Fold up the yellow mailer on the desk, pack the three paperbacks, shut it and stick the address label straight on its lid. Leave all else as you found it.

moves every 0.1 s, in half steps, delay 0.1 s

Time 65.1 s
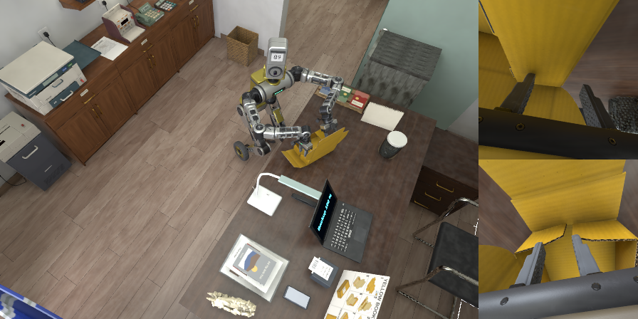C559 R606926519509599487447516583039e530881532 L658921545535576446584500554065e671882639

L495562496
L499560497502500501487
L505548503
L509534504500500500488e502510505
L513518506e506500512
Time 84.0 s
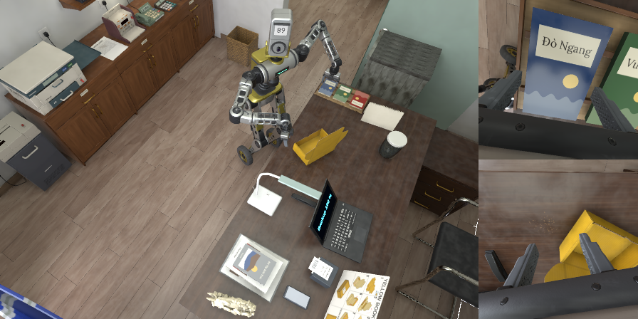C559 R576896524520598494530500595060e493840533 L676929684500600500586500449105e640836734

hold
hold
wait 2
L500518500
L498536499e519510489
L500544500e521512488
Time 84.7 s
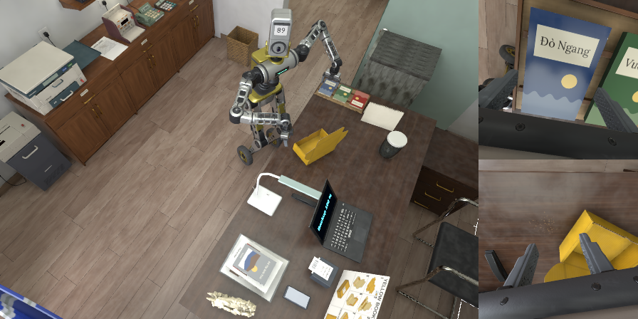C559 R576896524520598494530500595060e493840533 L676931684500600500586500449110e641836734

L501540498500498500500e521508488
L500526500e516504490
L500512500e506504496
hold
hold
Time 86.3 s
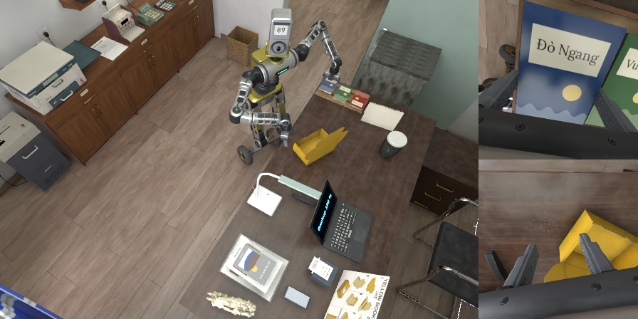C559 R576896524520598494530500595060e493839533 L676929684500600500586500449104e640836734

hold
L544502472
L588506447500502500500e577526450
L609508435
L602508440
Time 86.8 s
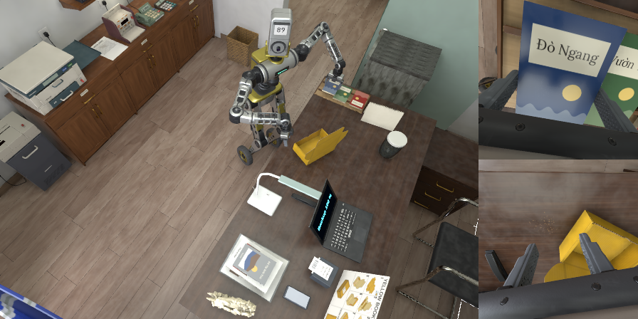C559 R576896524520598494530500595060e493840533 L685930678500600500586500449104e648839729

L581514452
L556520467
L527518484
L509508495500500500510
hold
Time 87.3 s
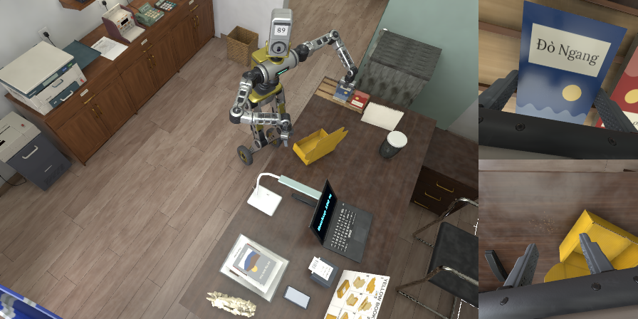C559 R576896524520598494530500595060e493840533 L703934667499600500586500449104e663842714

L499502502
hold
L500502500
L500510500
L500520500
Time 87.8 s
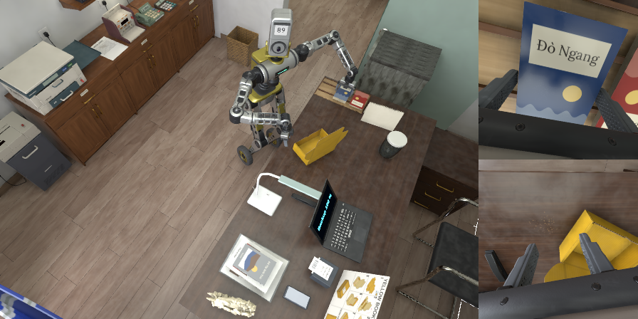C559 R576896524520598494530500595060e493840533 L703935667499600500586501449110e663842713

L500518500
L500508500500500500470
hold
hold
hold
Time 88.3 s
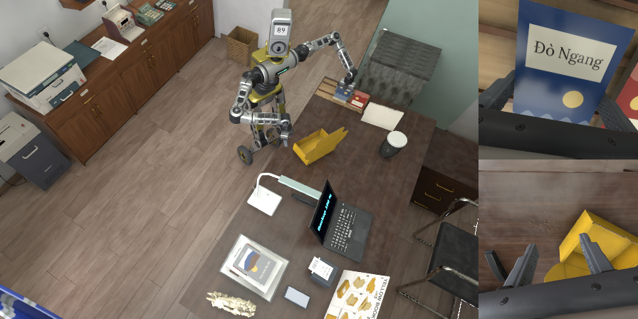C559 R576896524520598494530500595060e493840533 L703938667499600500586501448105e664842712

L500494500
L500468500
L500442500
L500452500
L500478500
hold
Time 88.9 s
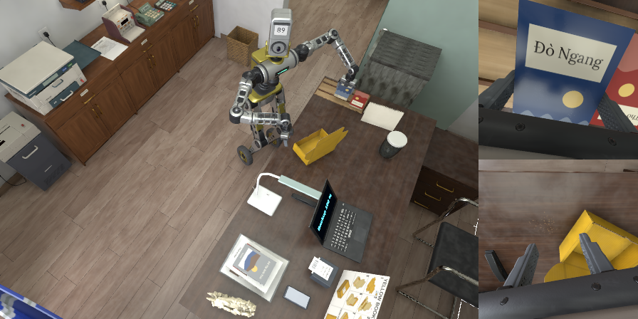C559 R576896524520598494530500595060e493840533 L703930668499600500586500448105e661841716

hold
L546502473
L592506447
L614506433
L610506437e552514383
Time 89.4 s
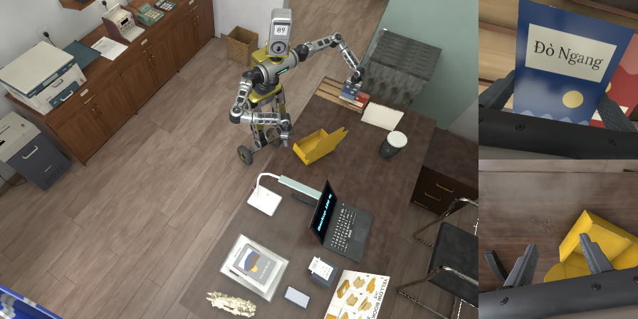C559 R576896524520598494530500595060e493840533 L715931661498600500586501449105e667842707

L589512449
L565518462
L534518481
L512510494499500497510
L502502501
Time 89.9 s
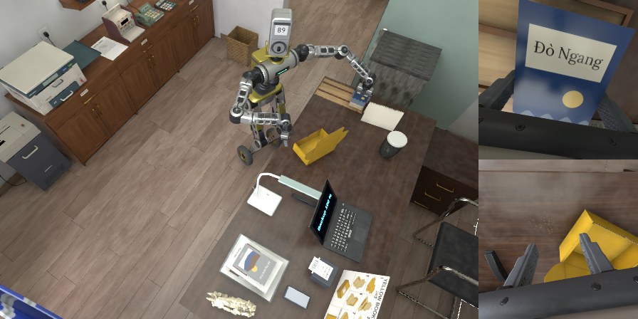C559 R576896524520598494530500595060e493839533 L733935651499600500586501448107e676848682

L499504502
L500512500
L500520500
L500516500
L500508500500500500470
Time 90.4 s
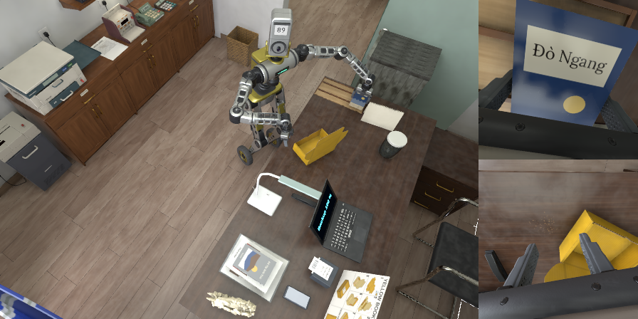C559 R576896524520598494530500595060e493839533 L733937651500600500586500449110e676849682

hold
hold
hold
L500492500
L500454500
L500416500
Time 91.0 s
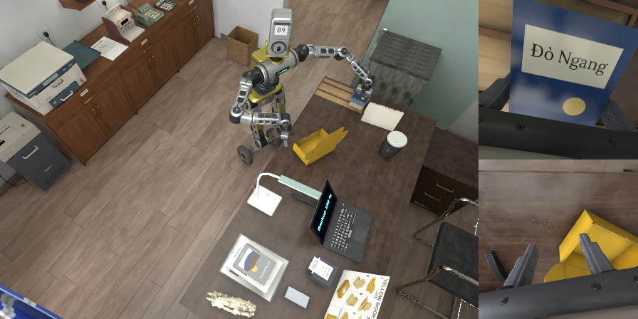C559 R576896524520598494530500595060e493840533 L732937651500600500586500448105e676850681

L500430500
L500468500
hold
hold
L462474486500504500500
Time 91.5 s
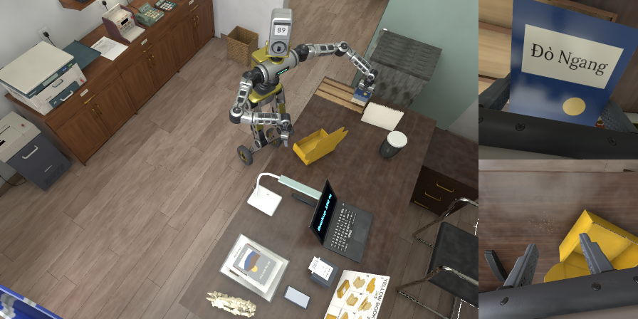C559 R576896524520598494530500595060e493839533 L733926651500600500586500449105e675845687

L422452474500508500500
L401440461500510500500
L398442458499510502500
L400450445499512502500
L403458434500512500500
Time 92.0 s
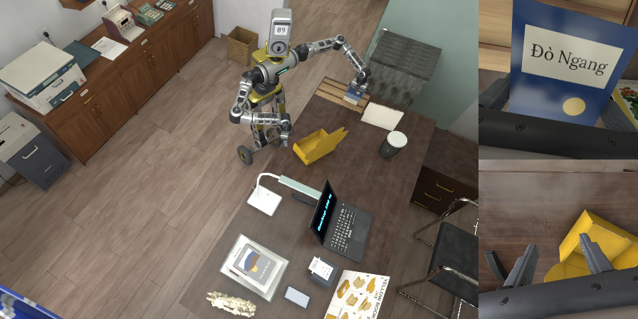C559 R576896524520598494530500595060e493839533 L712914643500600500582500442105e672841699

L410472419500512500500
L414484406499512502500
L418492399501512503500
L419492397500512500500
L420494398500512500500
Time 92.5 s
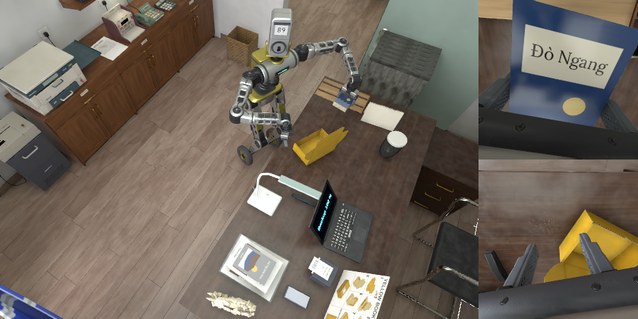C559 R576896524520598494530500595060e493839533 L689910620500600500575501434105e674840691

Re501500498 L421494396499512502500e515470399
L421494396499512502500e508464391
L423492397498512499500
L421494400500512500500
L421492396500512500500
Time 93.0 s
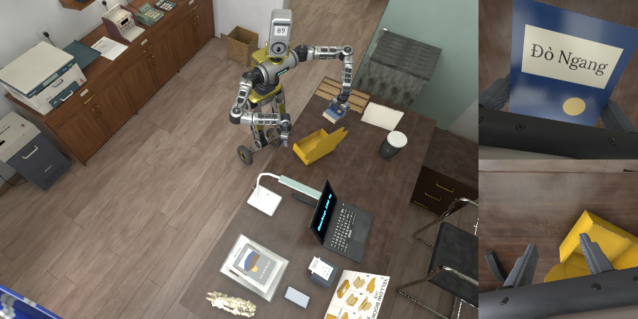C559 R576896524520598494530500595060e493841533 L668909592500600500567501426105e677836664

L421494396498512499500
L420496398498512499500e463498391
L422494398497512501500e454500392
L423492397500512500500e444502395
L423494397500510500500e432506396
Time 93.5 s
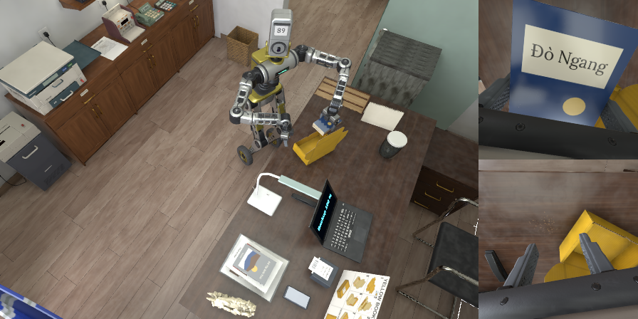C559 R576896524520598494530500595060e493840533 L647908565499600500559501419105e669837635

L425500398498510499500e424512404
L436520403497510501500e418524412
L449548411
L470548441
L490522475
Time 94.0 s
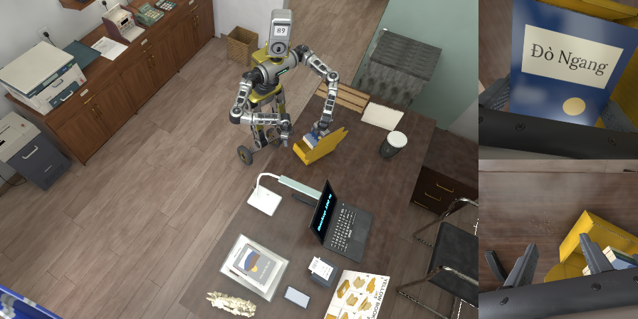C559 R576896524520598494530500595060e493841533 L629915540499600501553501415105e648843610

hold
hold
hold
hold
L501540498
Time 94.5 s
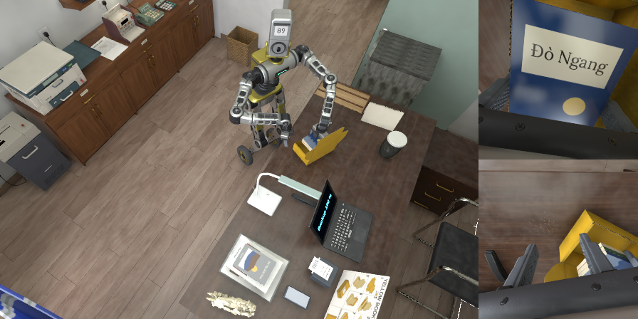C559 R576896524520598494530500595060e493841533 L629916538499600500553500415105e644845607

L502586496
L498606499
L500592500
L500564500
L500538500
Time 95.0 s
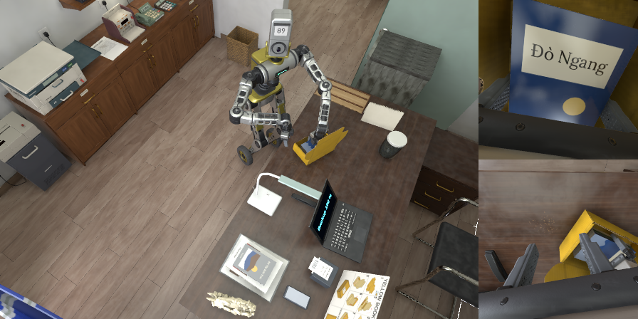C559 R576896524520598494530500595060e493841533 L629938538499600500553501415105e638858606

L500516500
L500508500500500500510
L501502498
hold
L499502502
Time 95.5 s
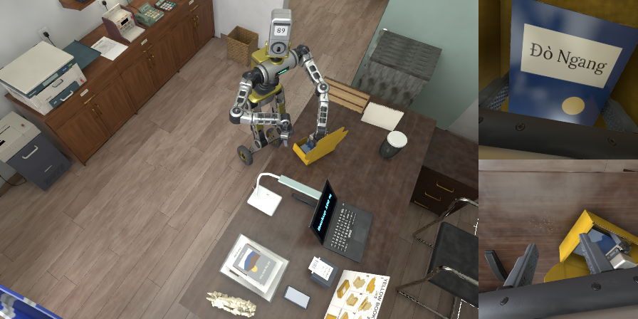C559 R576896524520598494530500595060e493840533 L629941538499600500553500415110e635861605

L499492502e503488499
L500450500
L502406501498500499460
L510388507495494502460
R504500495499500497500 L521394517489488508460e575434538
